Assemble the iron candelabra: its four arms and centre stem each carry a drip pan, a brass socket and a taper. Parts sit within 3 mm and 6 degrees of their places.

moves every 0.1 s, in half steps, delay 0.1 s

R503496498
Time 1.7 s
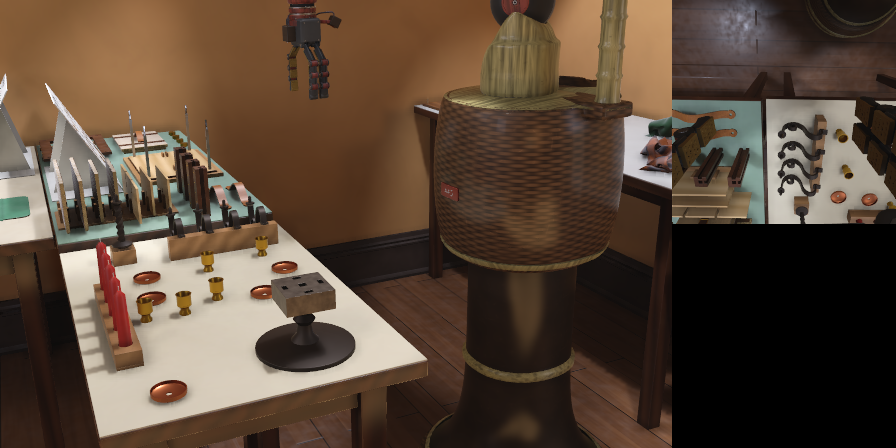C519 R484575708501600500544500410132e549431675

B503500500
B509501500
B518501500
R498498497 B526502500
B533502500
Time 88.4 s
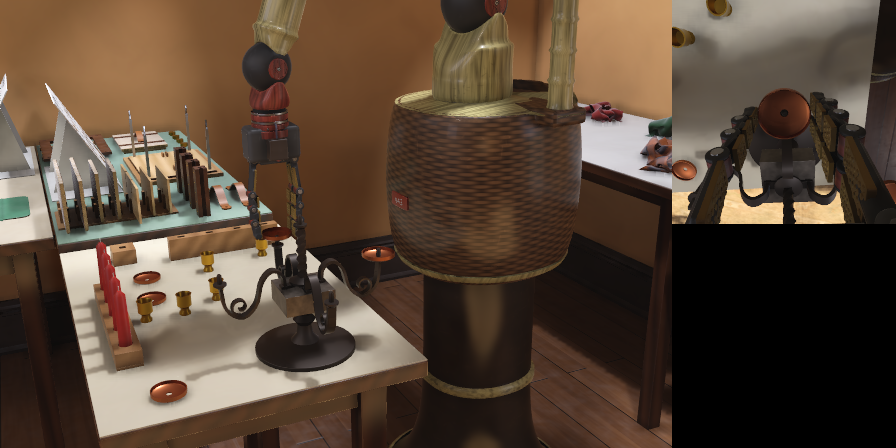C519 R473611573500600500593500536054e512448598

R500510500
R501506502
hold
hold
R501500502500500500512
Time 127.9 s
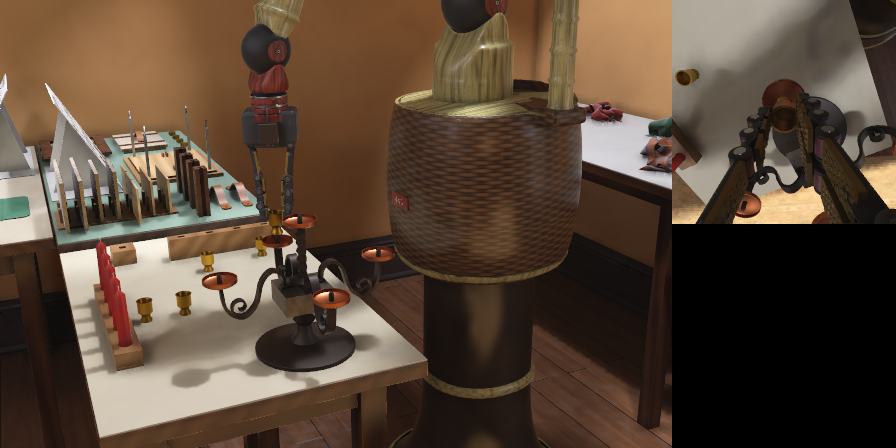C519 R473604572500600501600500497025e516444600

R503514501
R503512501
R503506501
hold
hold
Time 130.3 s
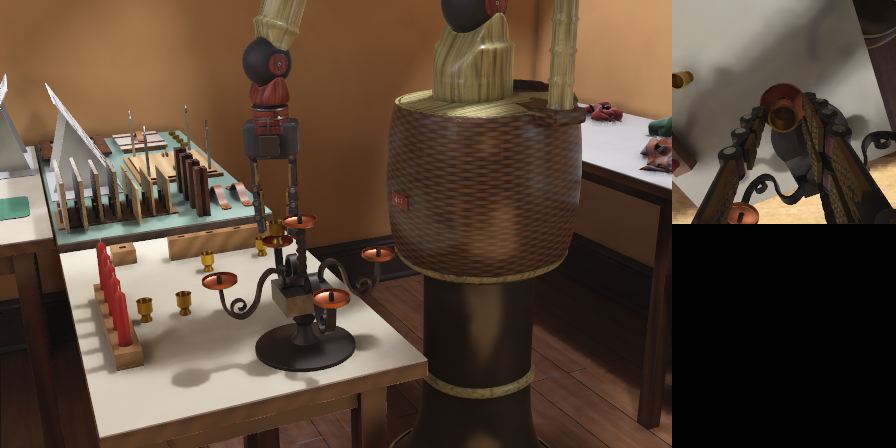C519 R473608572501600501600499497039e514447599

R498448508
R499444523500500500505
R492458549
R486484579
R481510600
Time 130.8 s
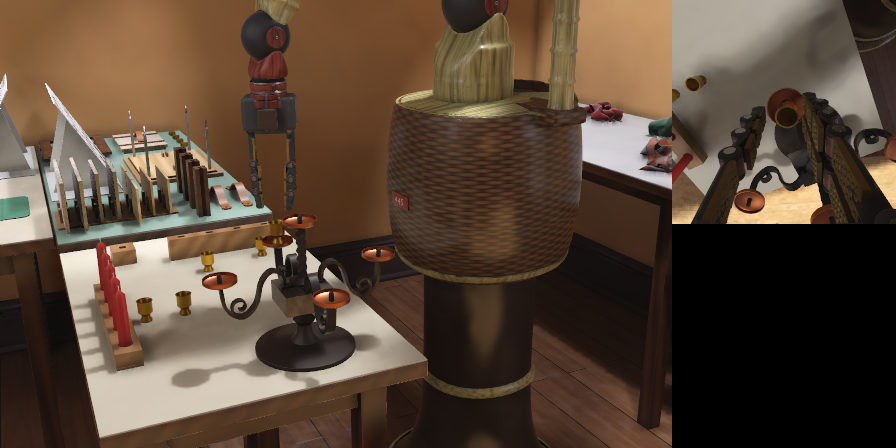C519 R472598579500600500600500497039e519440605

R478526607
R479536608
R480540606
R481544604
R483548603
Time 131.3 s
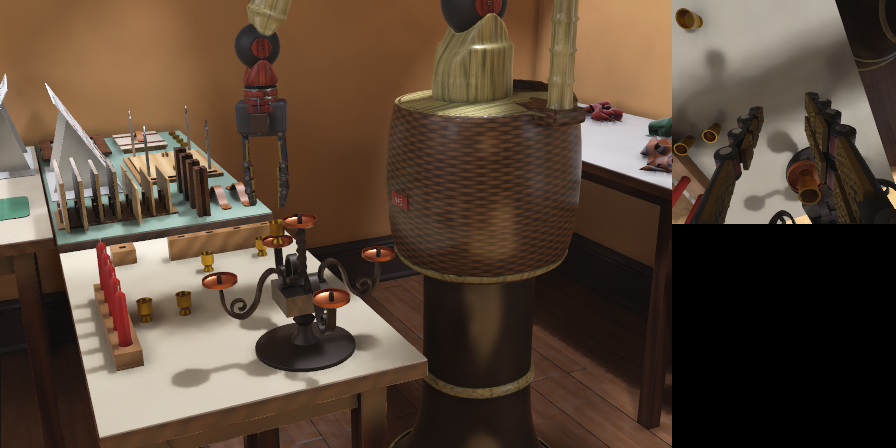C519 R467606605501600499600499497044e512442617

R482552602
R481552600
R482556599
R483558596
R484560593
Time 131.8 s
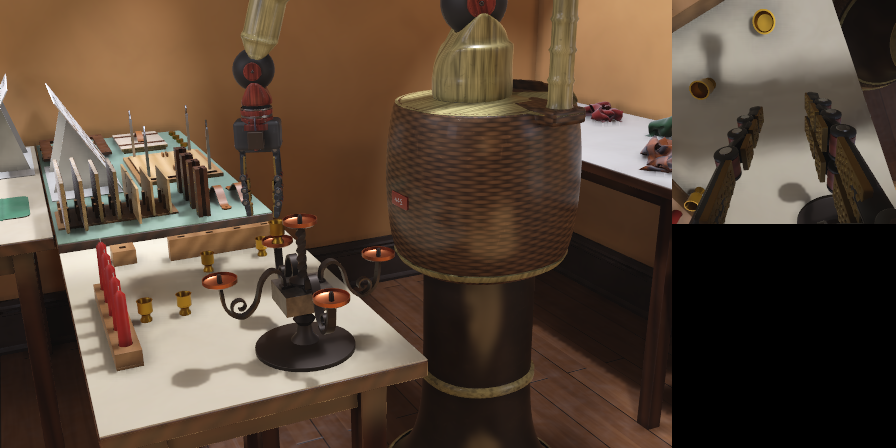C519 R462620630501600499600499497044e500452631

R485560588
R487554577
R491546562
R494532541
R499520523
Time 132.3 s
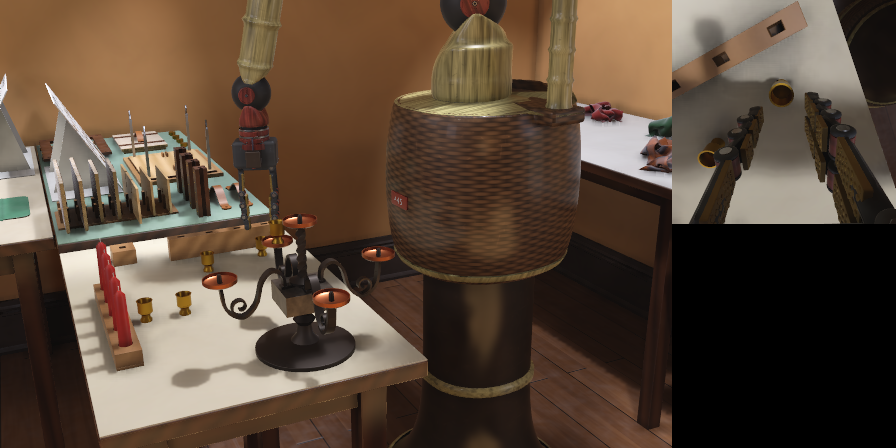C519 R458634649501600499600499497044e491465645

R500506510
hold
hold
hold
hold
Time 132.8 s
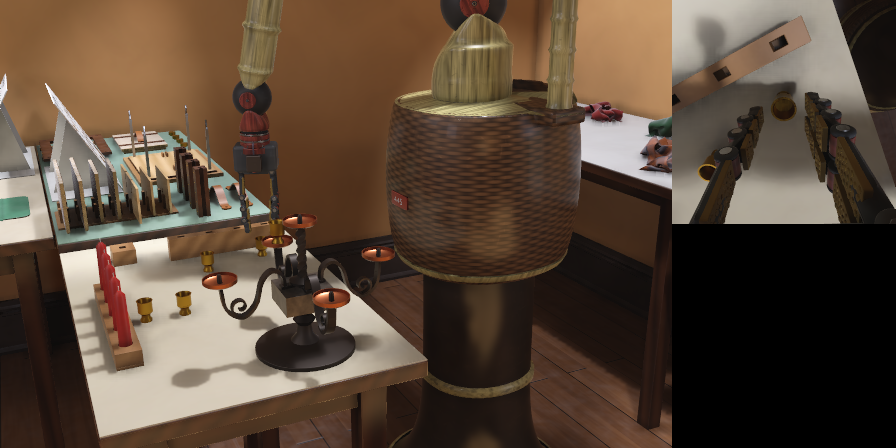C519 R458636652501600500600499497044e490467647

hold
R502498496
hold
hold
hold
R502506499
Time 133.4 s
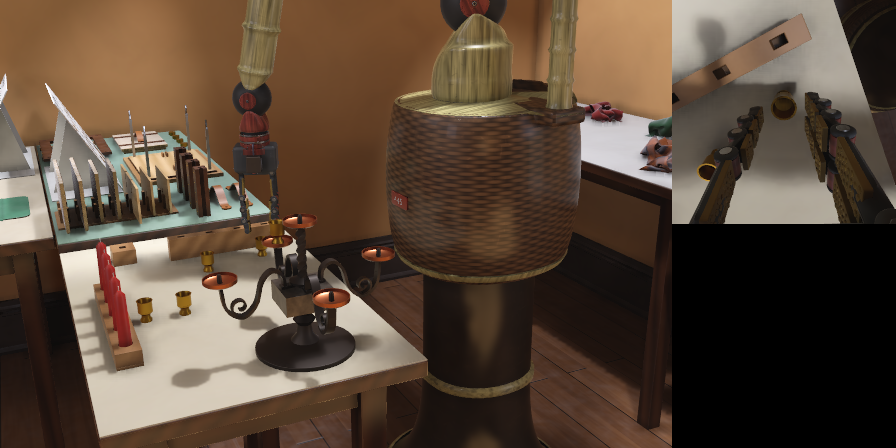C519 R458636651501600500600499497044e489467646

R502516499
R503526498
R500528500501500502460
R503524501500500500460
R504514499500500500460
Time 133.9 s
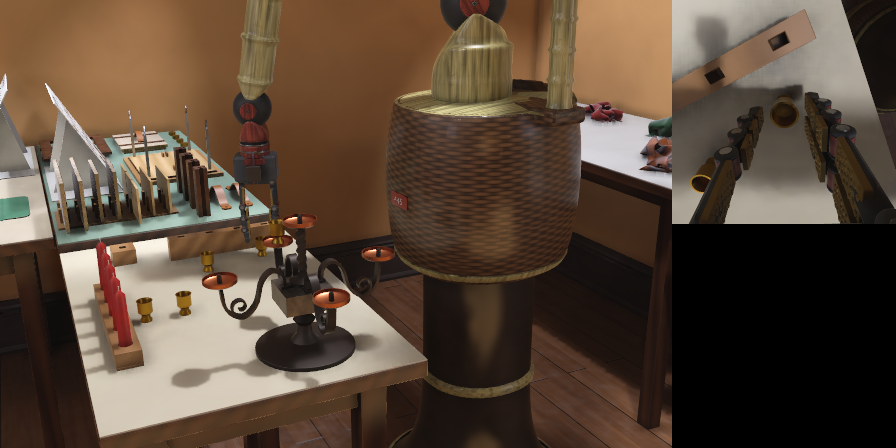C519 R458642651501600500600499497044e487472647

R502504499
R503500498
R502498499499500503460
hold
R503496501500500500500
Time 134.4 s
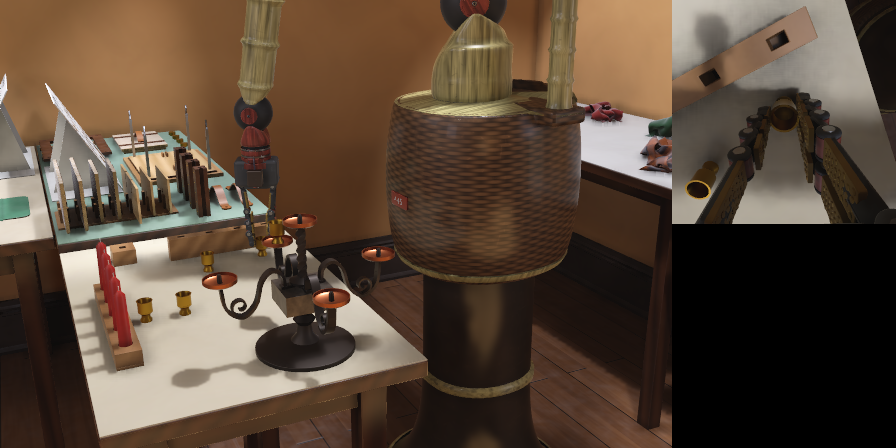C519 R458644651500600500600500497026e486474647

hold
hold
R502496499
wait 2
R503484498
R506470491
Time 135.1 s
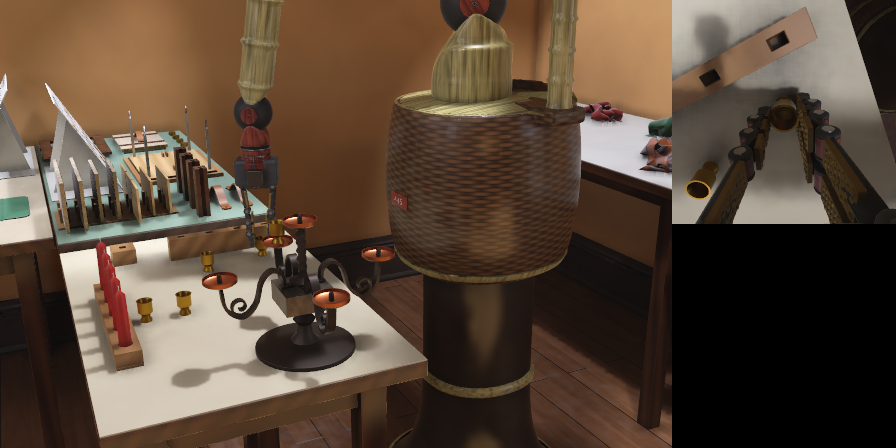C519 R458643651501600500600499497026e486474647

R519454470
R535446448
R544442426
R552444416
R556448411
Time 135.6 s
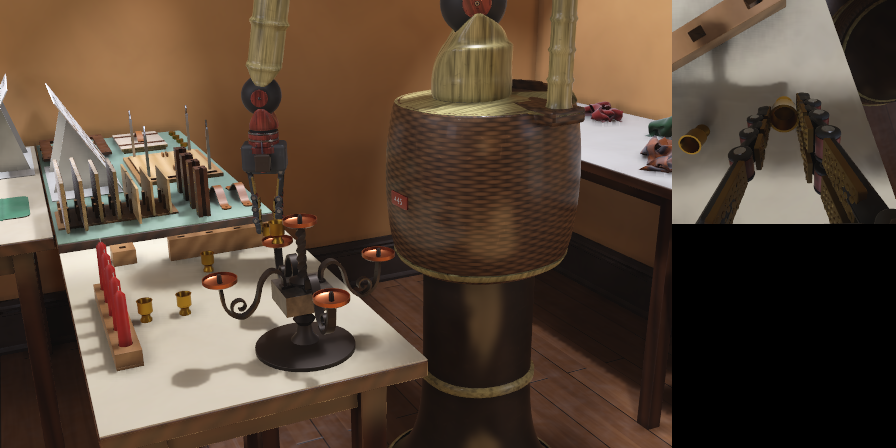C519 R464632639500600501600500497026e492463639

R555450410
R555452410
R556454409
R558456407
R557456406
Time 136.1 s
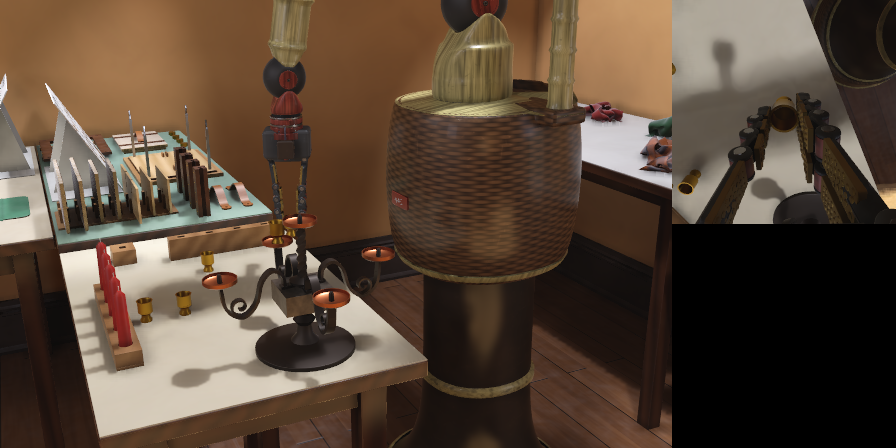C519 R478620617500600501600500497026e504451623

R557458406
R555458407
R558460407
R557462406
R558464407
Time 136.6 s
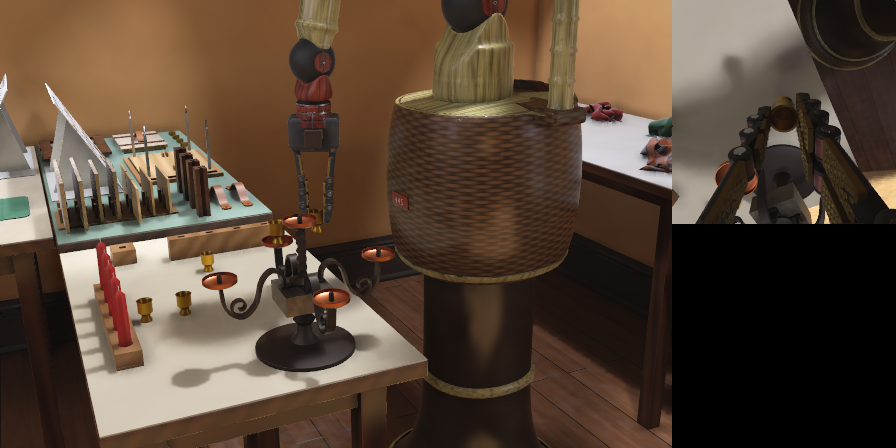C519 R492610593499600502600501497026e519442609

R557464406
R560466406
R559468405
R557470406
R556474409
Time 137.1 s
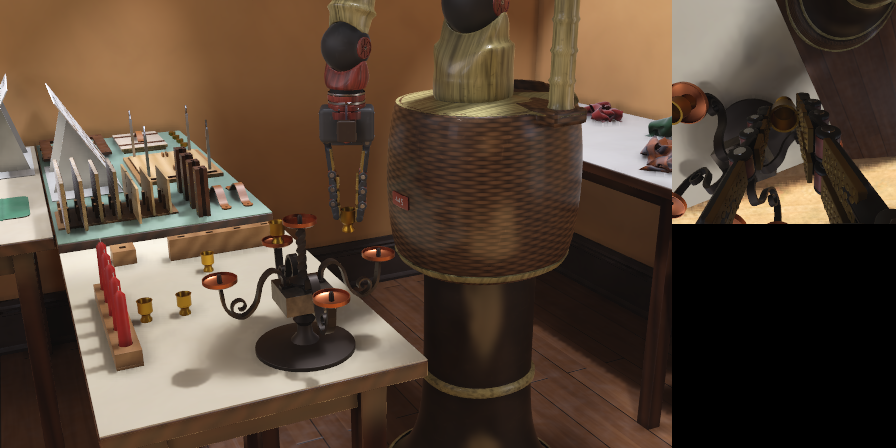C519 R506602568499600501600501497026e534437598

R550480420
R542488433
R530494455
R517496472
R507498488
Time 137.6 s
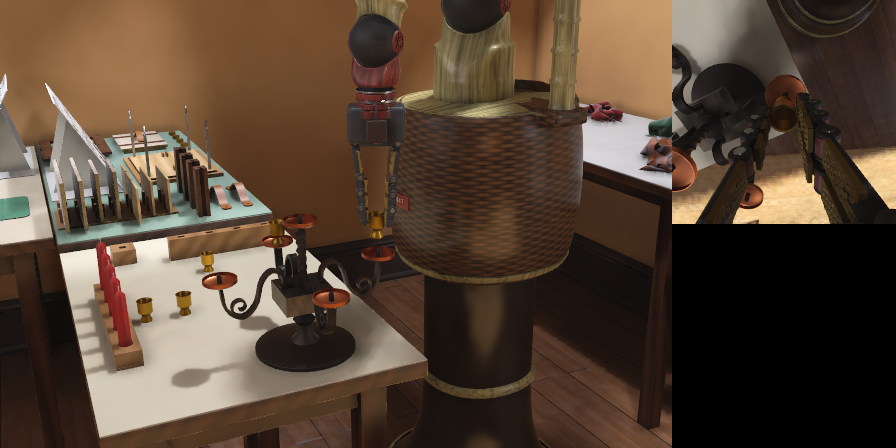C519 R517599551500600501600500497026e542436590

hold
hold
hold
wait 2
R501496504
hold
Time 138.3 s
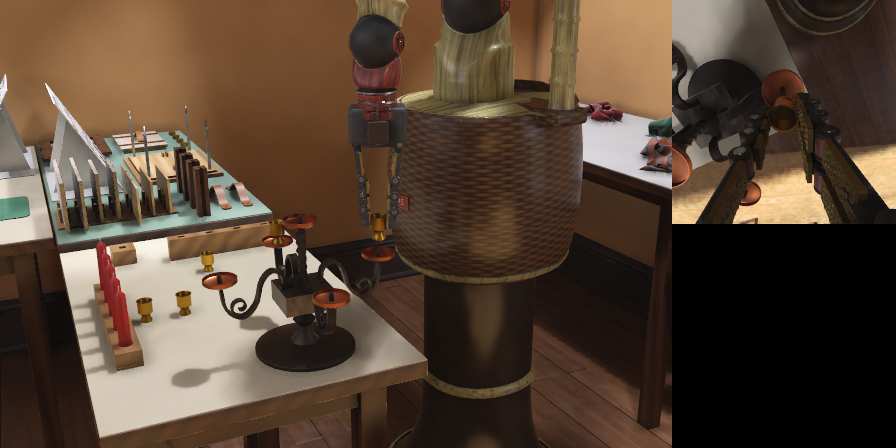C519 R517599550500600501600500497026e542437590

hold
hold
R501506509
R501516516
R501524516
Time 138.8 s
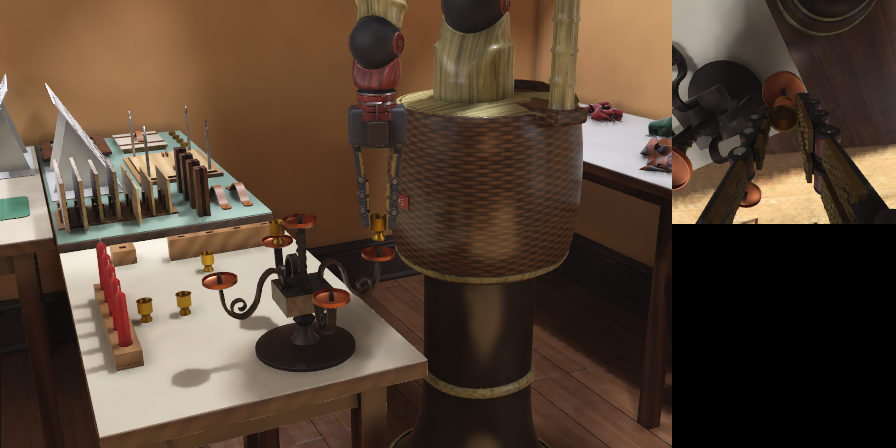C519 R517600551500600501600500497026e542437590

R501524512
R502522506
R499518503
R499514503
R499512503
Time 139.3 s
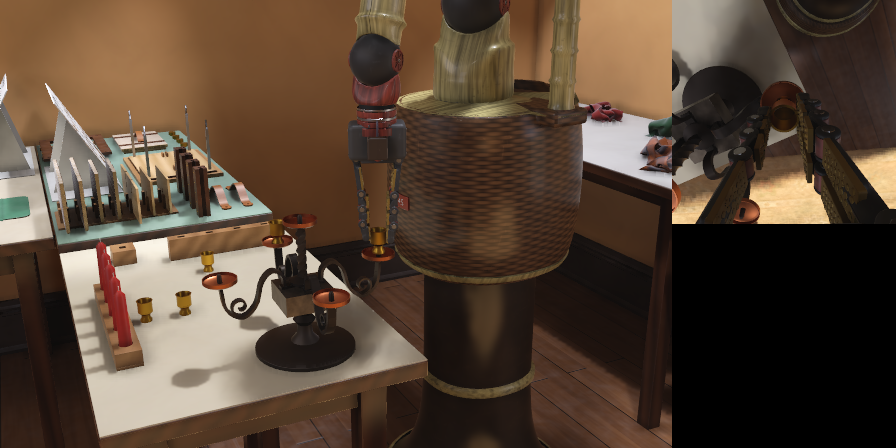C519 R517607552500600501600500497026e539441586

R499506503
hold
hold
R499498503500500500513
hold
hold
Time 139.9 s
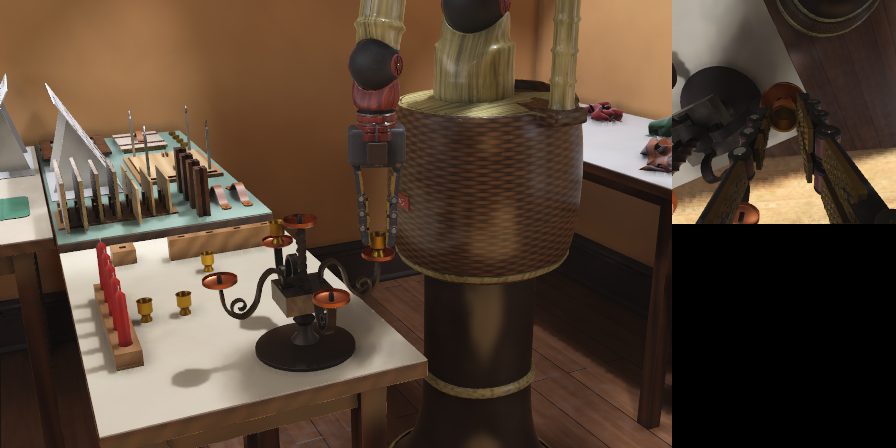C519 R517608552500600501600500497026e538442585

hold
hold
hold
R502498503
hold
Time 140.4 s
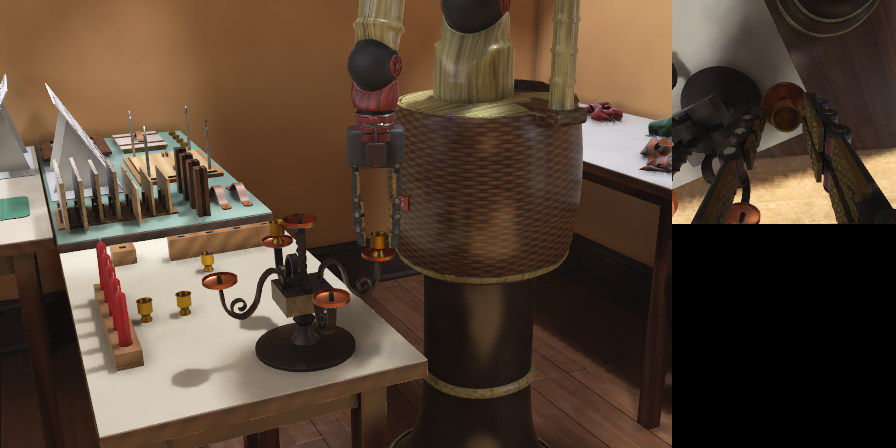C519 R516608552500600501600500497039e538442585

hold
hold
R501482502
R499466503
R496452508
R488448515498500501505
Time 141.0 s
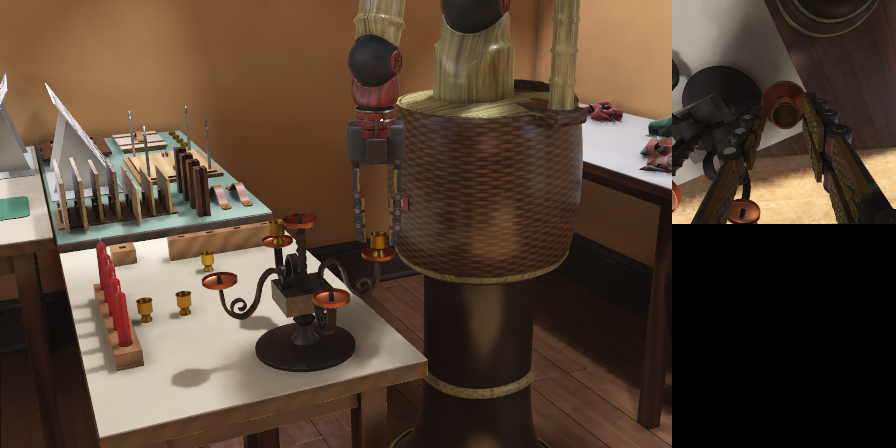C519 R517606552500600501600500497039e539440587

R465454534
R441462555
R421474573502500499500
R415484577
R413492578
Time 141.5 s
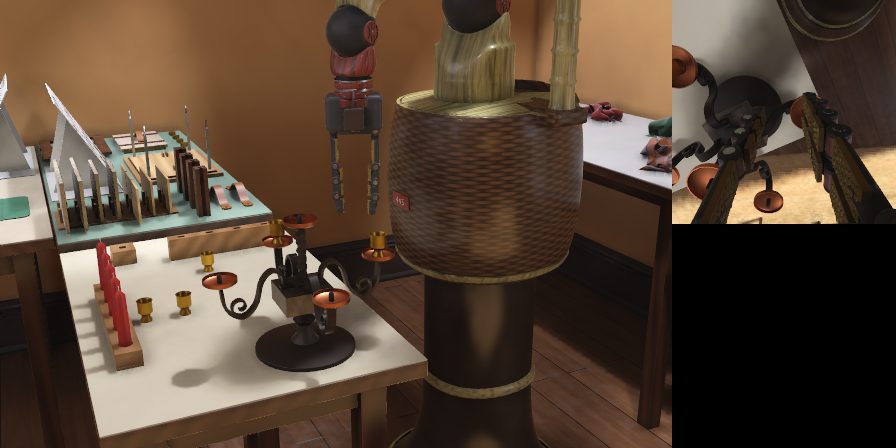C519 R506596562500600500600500497041e537434599

R414498580
R415504582
R415510582
R414516580
R414520580
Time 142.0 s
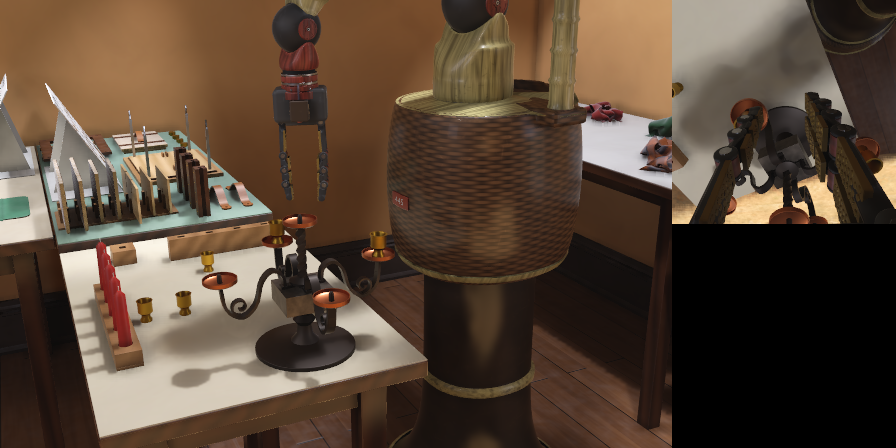C519 R484596582501600499600499497044e526435608

R416526579
R416530579
R419536577
R421542575
R422548574
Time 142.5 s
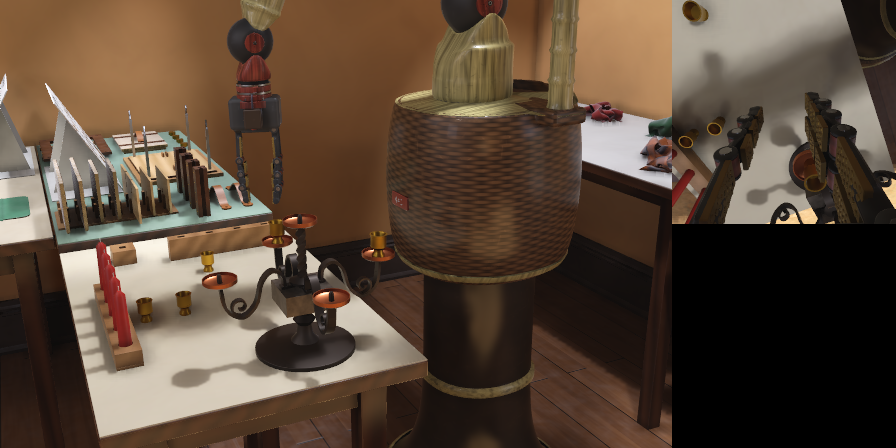C519 R463603601501600500600499497044e510442617

R423554572
R428560568
R431564566
R435570561
R439572556
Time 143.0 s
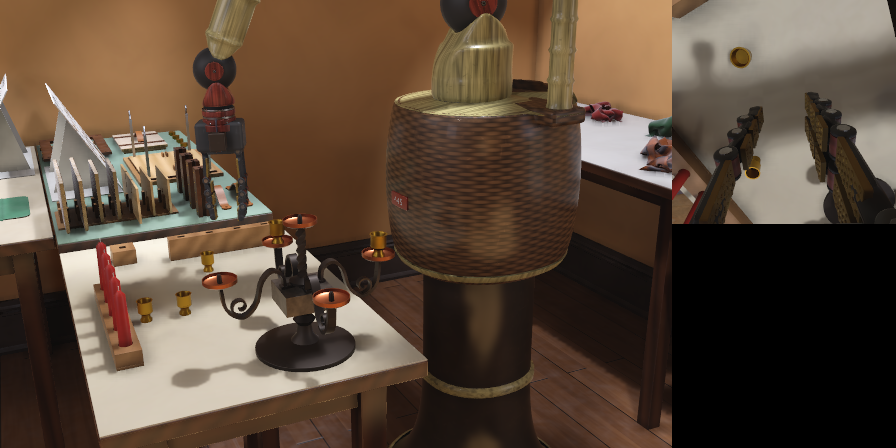C519 R444618619502600500600498497044e493457625

R451570545
R461560536
R477542523
R487526513
R496510505
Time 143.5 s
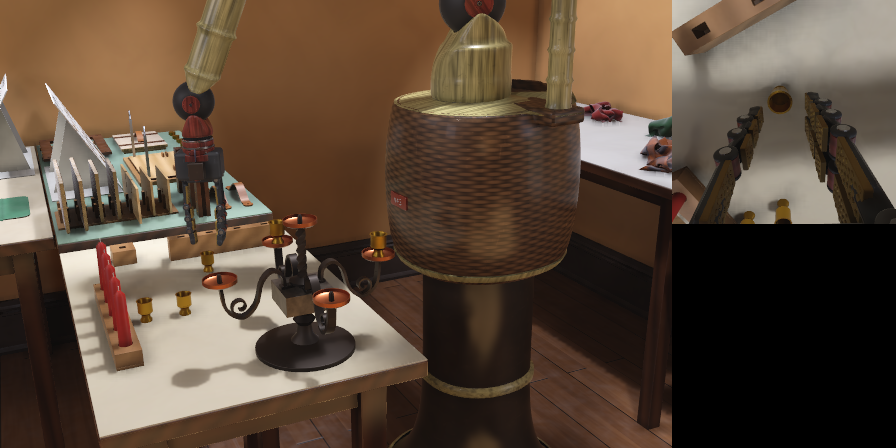C519 R431634630502600500600498497044e481473632

hold
hold
hold
hold
hold
R503498498
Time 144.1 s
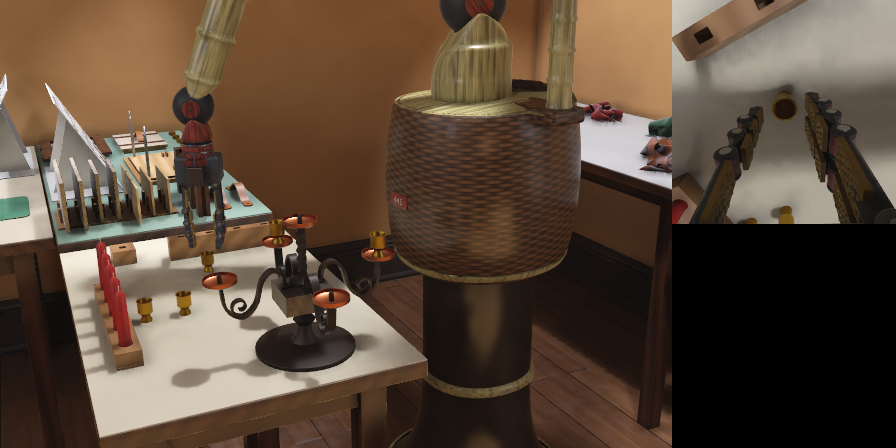C519 R431636631501600500600499497044e480474632

hold
R503496498
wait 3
R503506498
R503518498
R503528498
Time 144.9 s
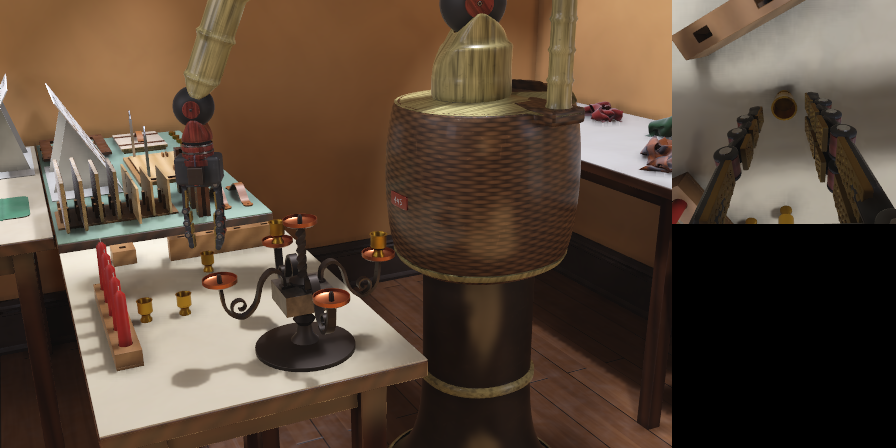C519 R431636630501600500600499497044e480475632

R502528499500500500460
R502522499501500502460
R503516501501500502460
hold
hold
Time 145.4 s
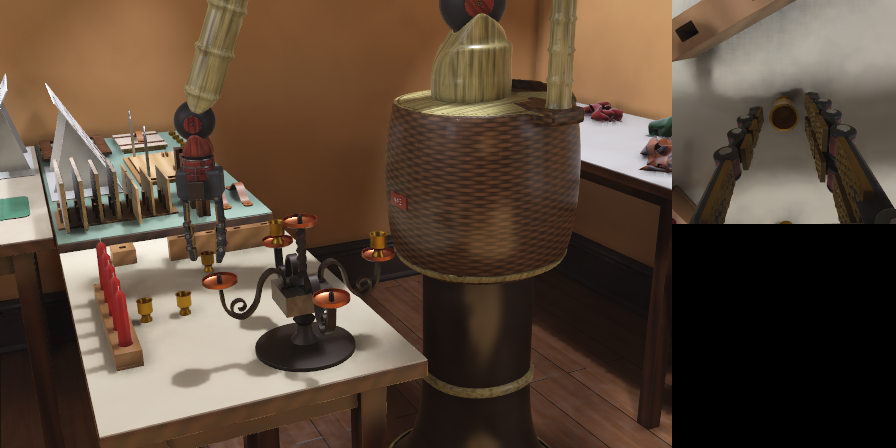C519 R431643630501600501600499497044e478480631

R502496499500500500460
hold
hold
hold
hold
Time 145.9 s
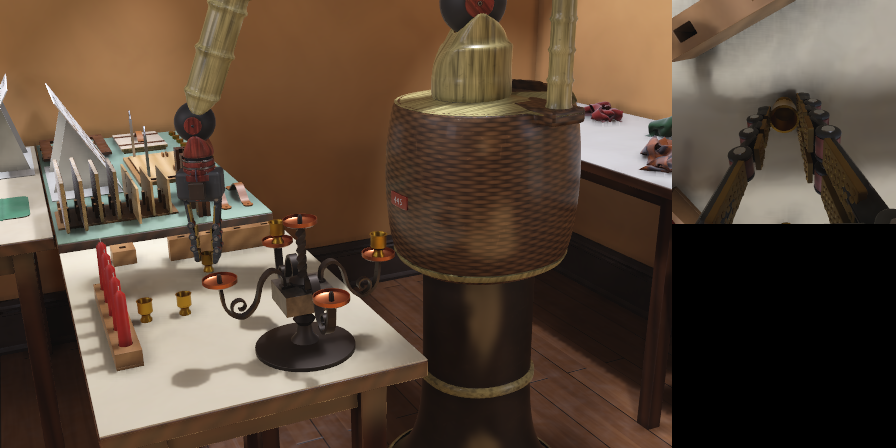C519 R431644630501600501600499497026e477481631

hold
hold
R503484498
R507466493
R516442474
R530428455
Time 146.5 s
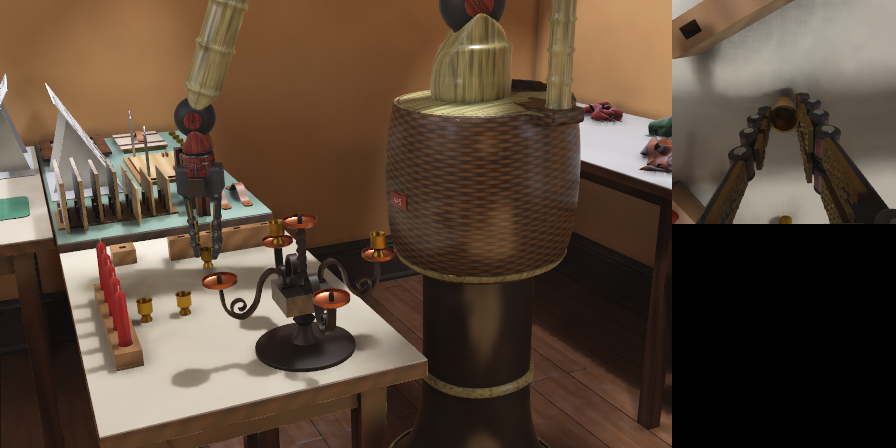C519 R431640629500600501600500497026e479478631

R538420438
R544420429
R546422425
R548426424
R548428421
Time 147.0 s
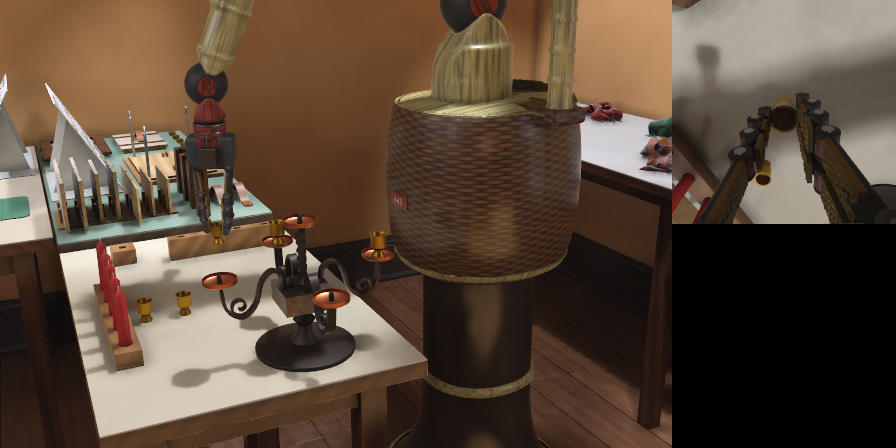C519 R441621613500600501600500497025e490461622

R549430419
R550430418
R550434418
R550436418
R552438416
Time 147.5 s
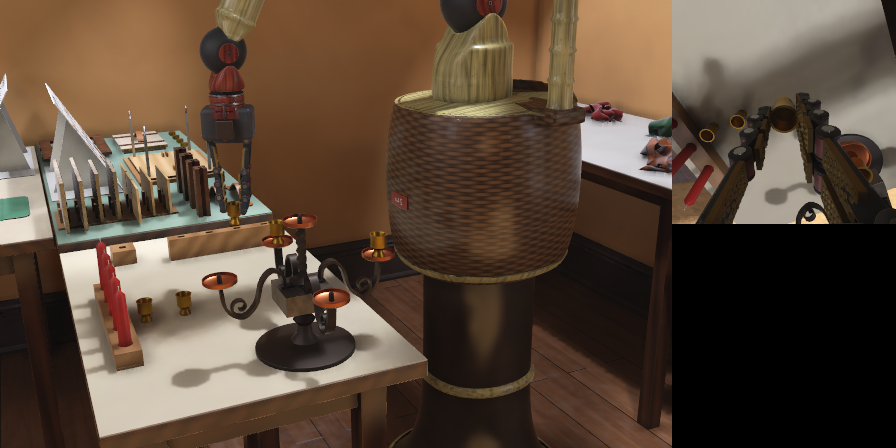C519 R453604592499600501600501497025e505447612

R554438415
R553440414
R554444415
R553446414
R554450413
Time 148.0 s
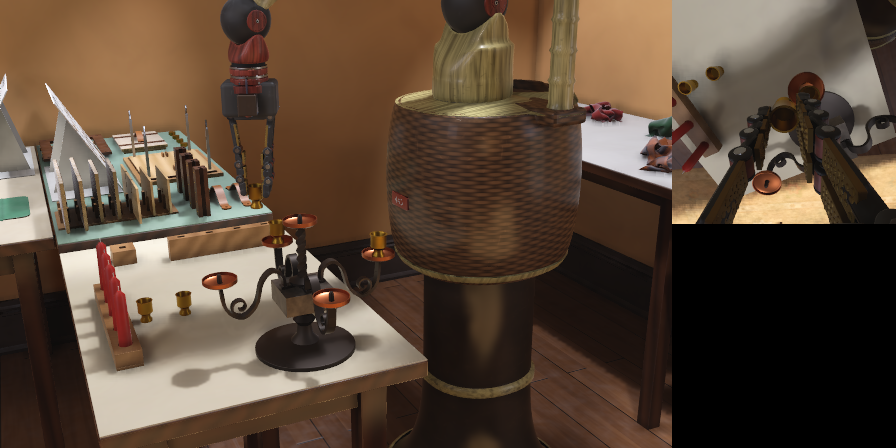C519 R466590570499600502600501497025e519438604

R555454410
R556462409
R556466411
R550476420
R540484434
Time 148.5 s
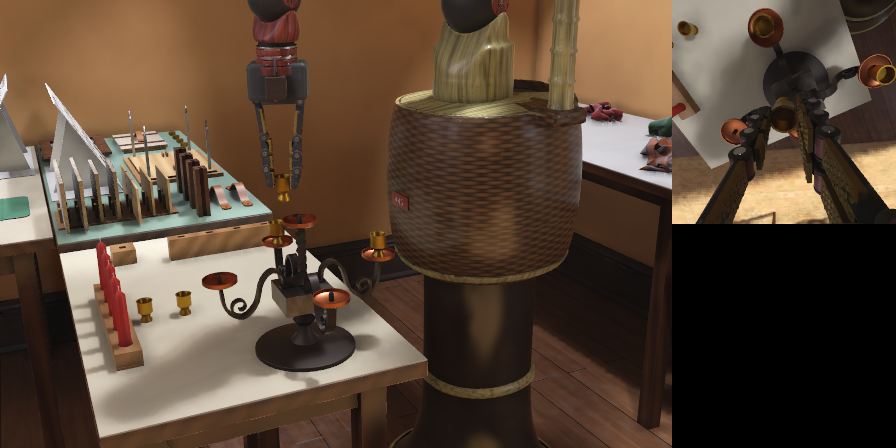C519 R480580547499600502600501497025e530434597

R529494457
R518496473497500499500
hold
R503496498
hold
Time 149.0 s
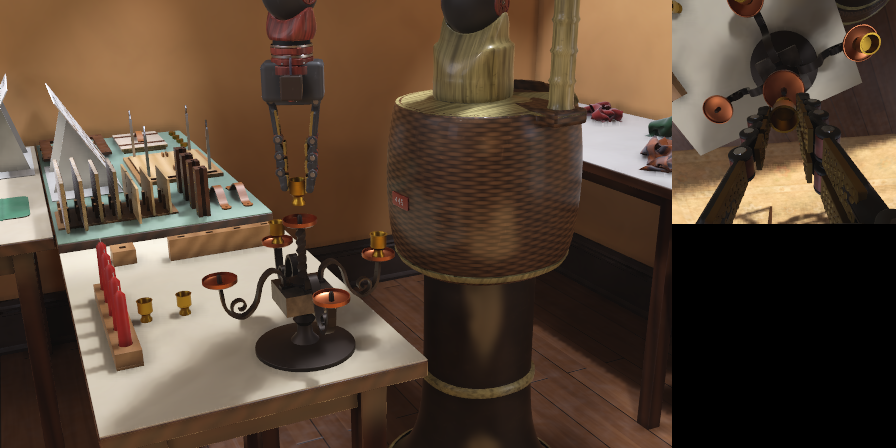C519 R485579538500600501600500497025e533434592

hold
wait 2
R501496504
R500496507
hold
hold
